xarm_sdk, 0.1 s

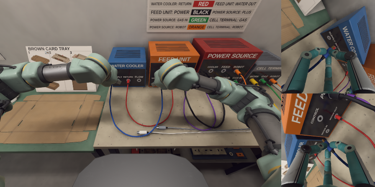R 577 -101 157, 74 0 -68, -68 0 -74, 10, tips 0 -11 144, 13 6 146, -13 6 146. L 586 143 161, 71 1 -70, 70 1 71, 10, tips 0 10 145, 13 -6 146, -13 -6 146. Base. Head 0 45. Camera 108 0 529, 71 0 -71, 0 -100 0
right.set_servo_cartesian([576.9, -100.8, 156.9, -132.5, 0.0, -89.7])
right.set_gripper_position(60)
right.move_thumb(0.0, -10.7, 144.4)
right.move_index(12.8, 6.0, 145.8)
right.move_middle(-12.7, 6.3, 145.5)
left.set_servo_cartesian([586.0, 142.7, 161.1, 134.5, -0.3, 90.8])
left.set_gripper_position(57)
left.move_thumb(0.0, 10.1, 144.6)
left.move_index(12.7, -6.1, 145.9)
left.move_middle(-12.8, -6.1, 145.9)
base.move(0.0, 0.0, 0.0)
head.move(-0.1, 44.7)

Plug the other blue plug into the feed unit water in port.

right.set_servo_cartesian([610.4, -100.6, 106.3, -132.2, 0.0, -89.6])
right.set_gripper_position(0)
right.move_thumb(0.0, -11.0, 144.6)
right.move_index(-1.2, 4.1, 139.0)
right.move_middle(0.2, 4.1, 139.5)
left.set_servo_cartesian([614.4, 143.0, 113.6, 134.3, -0.3, 90.7])
left.set_gripper_position(0)
left.move_thumb(0.0, 9.6, 144.5)
left.move_index(-1.3, -3.7, 139.0)
left.move_middle(2.1, -3.9, 139.0)
base.move(0.0, 0.1, 0.0)
